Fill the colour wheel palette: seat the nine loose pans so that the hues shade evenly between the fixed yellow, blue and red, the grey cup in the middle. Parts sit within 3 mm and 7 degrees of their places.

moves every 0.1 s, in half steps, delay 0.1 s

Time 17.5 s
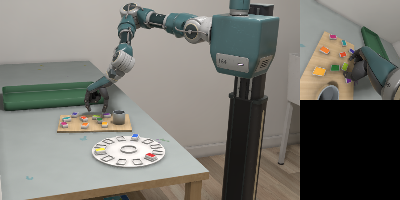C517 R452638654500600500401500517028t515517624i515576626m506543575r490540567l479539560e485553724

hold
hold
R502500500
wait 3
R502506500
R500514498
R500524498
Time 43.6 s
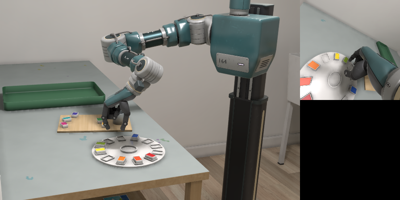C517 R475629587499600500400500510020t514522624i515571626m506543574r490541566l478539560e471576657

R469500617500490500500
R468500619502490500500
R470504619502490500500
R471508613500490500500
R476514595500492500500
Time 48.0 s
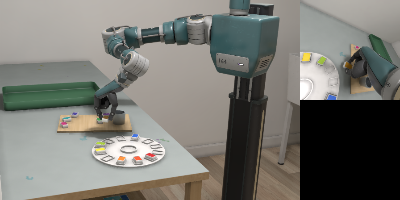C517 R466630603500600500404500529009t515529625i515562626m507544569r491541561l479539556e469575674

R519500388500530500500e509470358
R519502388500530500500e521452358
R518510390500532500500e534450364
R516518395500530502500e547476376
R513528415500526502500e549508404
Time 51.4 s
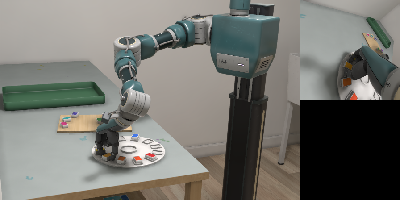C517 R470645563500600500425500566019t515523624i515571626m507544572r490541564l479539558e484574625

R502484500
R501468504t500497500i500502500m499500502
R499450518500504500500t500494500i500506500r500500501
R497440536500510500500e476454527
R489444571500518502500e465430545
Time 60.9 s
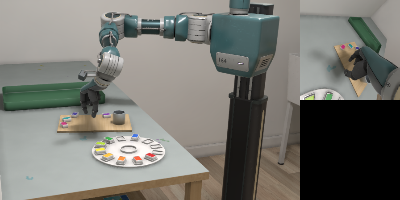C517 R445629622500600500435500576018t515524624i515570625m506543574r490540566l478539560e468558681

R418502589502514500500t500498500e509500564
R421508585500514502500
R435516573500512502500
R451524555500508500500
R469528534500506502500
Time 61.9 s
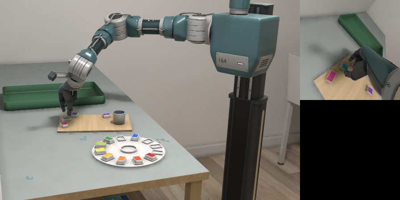C517 R423638646500600500446500584021t515522624i515572625m506543574r490540566l478539560e470561695

R504498499500500500500
hold
hold
R502498500
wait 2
R502504500500498500500
R502512500500496500500
R502522500
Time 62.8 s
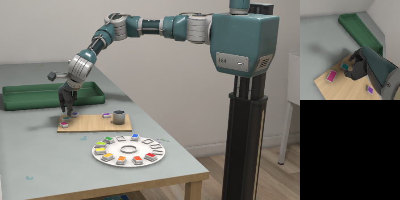C517 R423639646500600500445500583021t515522624i515572625m506543574r490540566l478539560e470561694

R502528500t500503500i500497500
R502522500t500505500i500495500
R504512501
Rt500504500i500495500
Rt500504500i500495500
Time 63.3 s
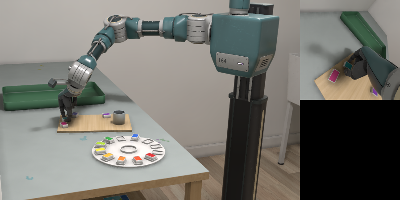C517 R423645646500600500444500583015t515526624i515568625m506543574r490540566l478539560e470563693

Ri500495500
Rt500504500i500495500
Rt499500500i500499500
Rt500504499i500495499m500500499r500500499l501500499
Rm500500497r500500497l501500497
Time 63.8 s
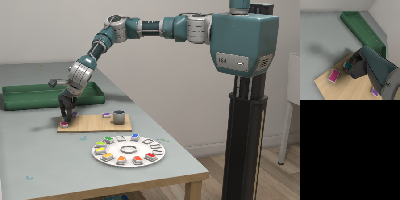C517 R423645646500600500444500583010t515529625i515564626m506543574r490540566l478539560e470563693

Rt501506499i501494499
Rm500500497r500500497
Rm500500497r500501498l500501498
Rt500505499r500501498
hold
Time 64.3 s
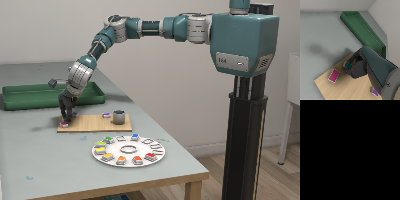C517 R423645646500600500444500583009t515529624i516562626m507543570r490540562l479540556e470563693

R502496500
R502484500e498490498
R504470499500498500500
R516454490500488500500
R529444482500476500500
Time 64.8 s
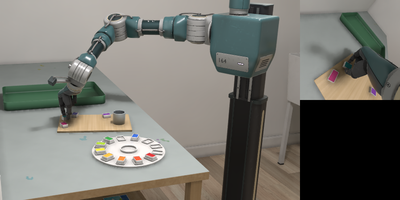C517 R423642646500600500444500583009t515529624i516562626m507543569r490541561l479540555e470561694

R554446466500462500500
R575456446500452500500
R586474438500448502500
R591488435500446500500
R593496435500446500500
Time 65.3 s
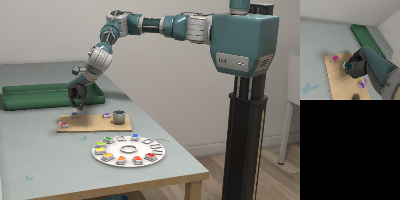C517 R441630633499600500415500552009t515529624i516562626m507543569r490541561l479540555e471558698

R593498435500446500500
R593500435500446500500
R591504435500446498500
R590512437500448498500
R586520440500450500500e490488448
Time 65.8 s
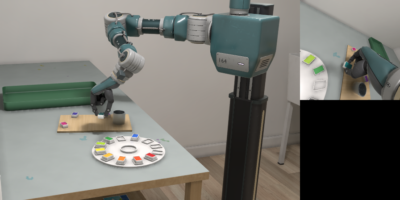C517 R465630615500600501400500504009t515529624i516562626m507543569r490541561l479540555e469560688

R570532452498456500500t501505499i500495498m500500499e493488454
R550540465498464500500
R529542484500474498500
R513534494500484498500
R506522499498492500500
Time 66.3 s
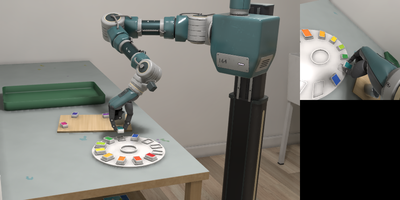C517 R478639605500600501404500471009t515529625i515562625m507544568r490541561l479540555e468560680

R504512499
hold
hold
hold
hold
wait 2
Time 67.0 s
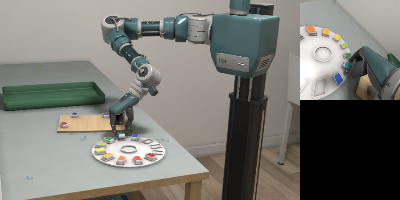C517 R479642604500600500405500468009t515529625i515562625m507544568r490541561l479540555e468562680

R502502502
R502506502500498500500
R502508502
R502510502
R504510501
R504508501t501504499i501497499
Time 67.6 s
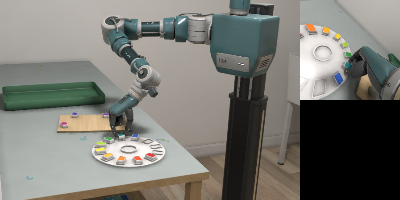C517 R479644605500600500406500467009t515529625i515562625m507544568r490541561l479540555e468563681

Rt500501500i500499500
R502502500t500499500i500501500
Rt500498500
Rt500498500i500502500
Rt500498500i500503500
Rt500495500i500506500m500500501r500500501l500500501
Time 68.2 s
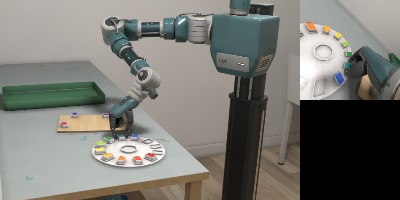C517 R479645605500600500406500467011t515527625i515564625m507544568r490541561l479540555e468564680

Rt500496500m500500502r500500502l500500502
Rt500498500r500499503
Rm500500502r500499503l500500502
Rm500500502r500500502
Rm500500502r500500502
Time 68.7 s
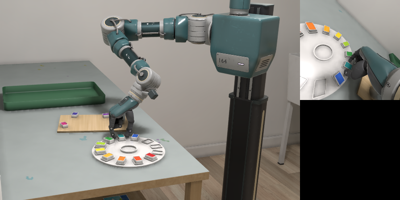C517 R479645605500600500406500467018t515524625i515570625m507543571r490540565l478540558e468564680

R502486500m500500502l500499501
R502472502m500500502
R501452508m499500502
R495440519500498500500t500498500i500502500l501499501e504470541
R486440551t500494500i500506500
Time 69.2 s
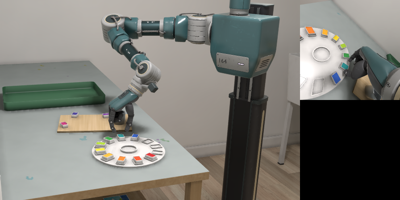C517 R478638606500600500406500467018t515524625i515570626m506543573r490540566l478539559e468561683

R475452583502496500500m500500501
R469472602500496500500
R466490606500496500500
R466498608502494500500
R468500606
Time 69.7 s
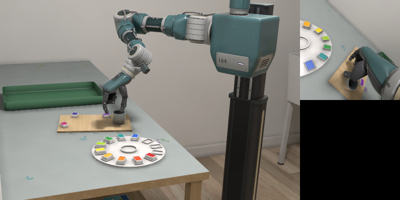C517 R471629630500600500407500463027t515518625i515576626m506543574r490540566l479539560e478559715

R468502608500496502500
R468506604500496500500e612518604
R473516587500496500500e592516572
R480526564
R488532537500498500500
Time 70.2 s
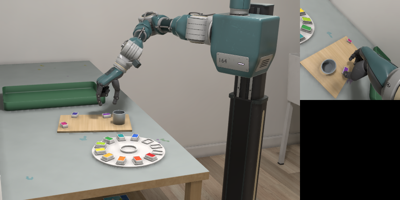C517 R462632657500600500409500459027t515518625i515576626m506543574r490540566l479539560e505563744

R496530516
R499522504
R500512498
hold
R502500498
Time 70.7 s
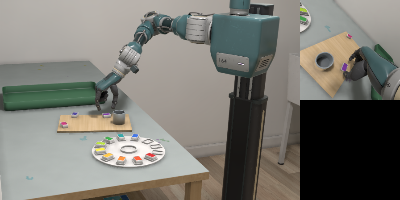C517 R461638660500600500409500459027t515518625i515576626m506543574r490540566l479539560e508563746

hold
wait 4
R504508499500498500500
R506518499500496500500
R504526499
R502530500t500505500i500497500
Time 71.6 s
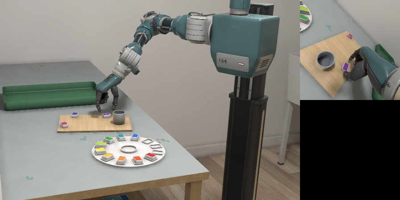C517 R461640660500600499410500457027t515518625i515576626m506543574r490540566l479539560e507563745

R500522500t500507500i500495500
R502512498
R502504498t500505500i500495500
Rt500505500i500495500
Rt500505500i500495500
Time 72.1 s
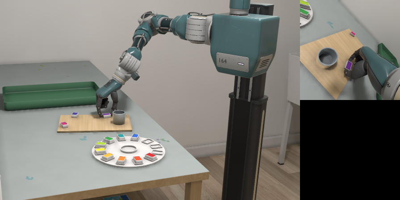C517 R462645660500600500410500457018t515525625i516571626m506543574r490540566l479539560e505563744

Rt500502499i500497499
Rt500504499i500495499m500500498r500500498l500501498
Rm500500497r500500497l500500497
Rt500507499i500494499m500500497
Rm500500497r500500497l500500498
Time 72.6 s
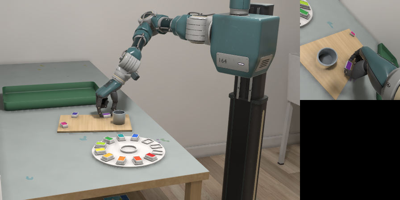C517 R461645660500600500410500457016t515526625i515569626m506543572r490540564l479539558e505563744

hold
Rt500506499m500500497r500501498l500501498
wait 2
R502488498
R502472498
R504450501e524504514
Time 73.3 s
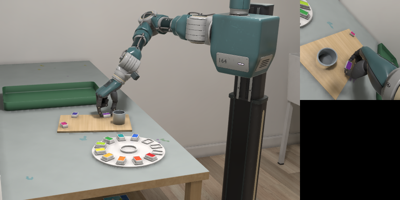C517 R461644660500600500410500457015t515526625i515569626m506543568r490541561l478540555e506563744

R507434495502502500500
R523432471
R540440445500502500500
R554464421500504500500
R564488406500504500500
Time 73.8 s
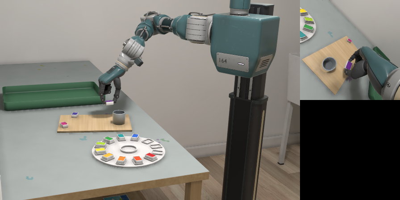C517 R466628655500600500409500458015t515526625i515569626m506543568r490541561l478540555e506563744

R558500411500504500500
R532502448
hold
hold
R504498503
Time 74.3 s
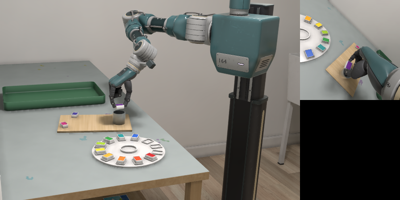C517 R476627638500600500408500461015t515526625i515569626m506543568r490541561l478540555e487561728

hold
hold
hold
hold
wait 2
R506500487
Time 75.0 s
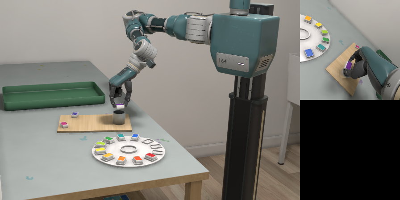C517 R476627638500600500408500461015t515526625i515569626m506543568r490541561l478540555e487561728

R513500470
R520502448
R527504429500502500500e438486402
R540508409500504500500e433484363
R552510393500504500500e438484335
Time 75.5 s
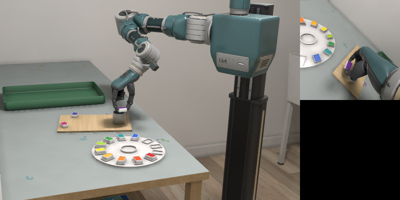C517 R481628625500600500407500462015t515526625i515569626m506543568r490541561l478540555e473558705

R566508393502504500500e455492324
R580506399500504500500e479502325
R590510408500504500500e499514332
R593518421500504500500e517524345
R578530439
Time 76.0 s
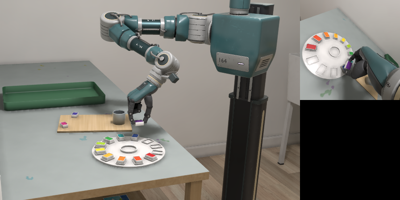C517 R498630600500600500406500466015t515526625i515569626m506543568r490541561l478540555e468558666

R559540458498502500500
R534542477
R516536490
R507524497500500500500
R504514501
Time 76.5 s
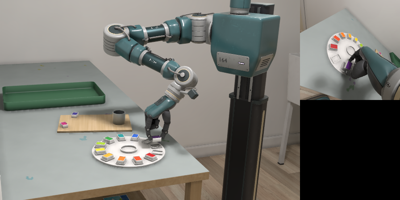C517 R511641589500600500405500467015t515526625i515569626m506543568r490541561l478540555e473568645

hold
hold
hold
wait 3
R502502500
R500506498
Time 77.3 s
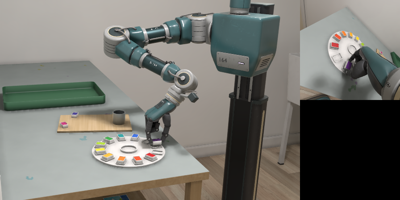C517 R511642589500600500405500467015t515526625i515569626m506543568r490541561l478540555e473569645

R500508498e500500498
R502510500e500500498
R504508501
R504508501t500504499i500496499
Rt500501500i500499500
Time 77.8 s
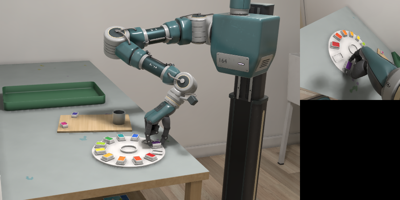C517 R511645589500600500405500467015t515526625i515569626m506543568r490541561l478540555e473569644

R502504500t500499500i500501500
Rt500499500i500501500
Rt500498500i500502500
Rt500497500i500503500
Rt500493500i500505500m500500501r500500501l500500501
Ri500503500m500500502r500500502l500500502
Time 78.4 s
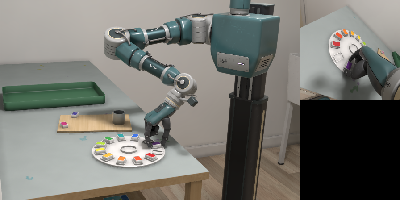C517 R510646589500600500405500467021t514522625i515573626m506543568r490541561l478540555e473570644

Rt500496500m500500504l501499503
Rm500500504r500500502
Rt500501500m500500504r500500502l500499502
R504496501r500500502l500500502
R502484500r500500502
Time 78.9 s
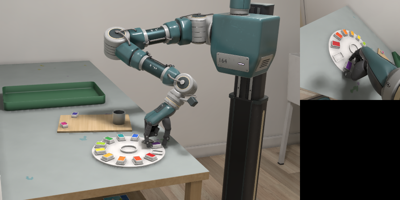C517 R510645589500600500405500467025t514518625i515575626m506543573r490541564l479539558e473570644

R500470502t500504500i500496500
R489452506t501506499i501494499m500500499l500500499
R470440514500498500500t500503500i500497500m500501500l500500501e481452546
R439444531500494500500
R410454545500492500500t500499500l500500501
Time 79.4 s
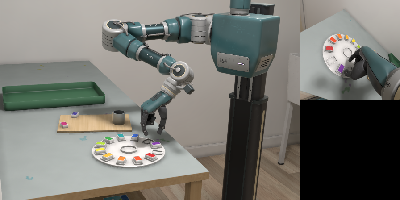C517 R505634591500600500406500466019t515523624i515571625m506543573r490541566l479539559e471563649

R393472553500492502500m500500501
R389488554502494502500e497482641
R389498552502494500500e508488635
R389498550500492500500e520498626
R389498554500492502500e526498613
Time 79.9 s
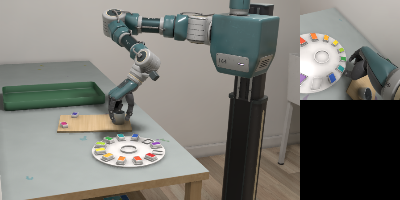C517 R476629606501600501408501460020t515522624i515572626m506543574r490541566l478539560e468556686

R389498556500492502500e531504602
R387498554500492500500e530506581
R387500552500492500500
R389502552500494502500
R393508553500494502500
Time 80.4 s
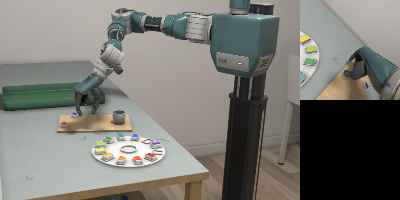C517 R441630622500600501412501452020t515522624i515572626m506543574r490541566l478539560e477558712

R410516545500494502500
R432524534500494502500
R459528520
R478528511500498500500
R493520505
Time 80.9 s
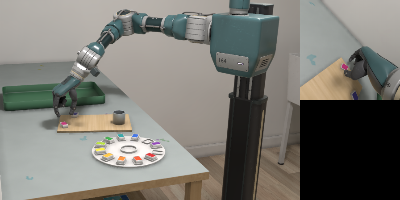C517 R424636630500600500414500449020t515522624i515572626m506543574r490541566l478539560e478559714

R502512502
hold
hold
hold
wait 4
R502508498
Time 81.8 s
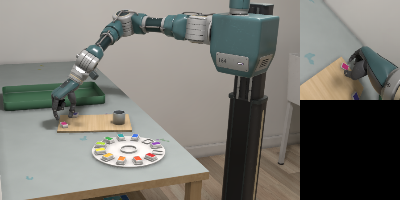C517 R424638631500600500414500448020t515522624i515572626m506543574r490541566l478539560e477559713

R502516498500498500500
R502526500
R502528500t500503500i500496500
R502522500t500505500i500494500
R504512501i500494500
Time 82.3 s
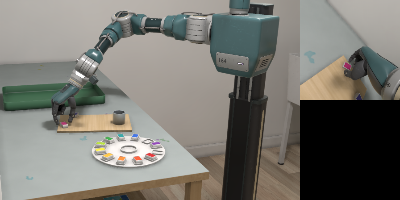C517 R423643631500600501415501448020t515523624i515571626m506543574r490541566l478539560e476560711

Rt500504500i500493500
Rt500504500i500493500
R502498500t500504500i501493500
Rt500500499i500497499
Rt500504499i501494498m500500498r500500499l500500499
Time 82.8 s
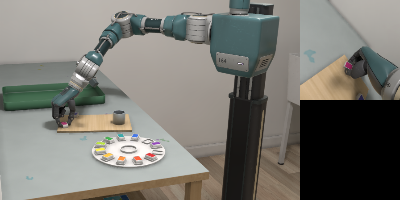C517 R424645631500600500415500448010t515528625i515562626m506544574r490541566l478539560e476560711

Rm500500497r500500497l501500497
Rt501507499
Rt501506499m500500497r500500497
Rm500500497r499501498l500501498
hold
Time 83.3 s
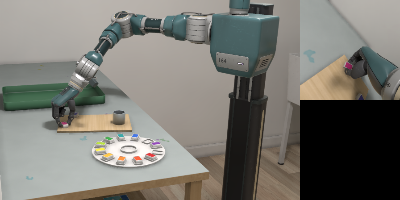C517 R423645631500600500415500448009t515528624i516561626m506544572r491541563l479539557e476560711

hold
R504484501
R506468499500498500500
R515452492500494500500
R531442482500488500500
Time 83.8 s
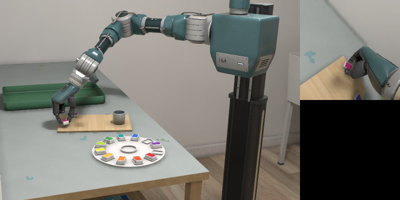C517 R424641630500600500415500447010t515528624i516561626m506544569r490541561l479540556e477560712

R562444465500482500500e504488511
R589454448500478500500e500490502
R602472440500474500500
R604490437500474500500
R606498437500474500500
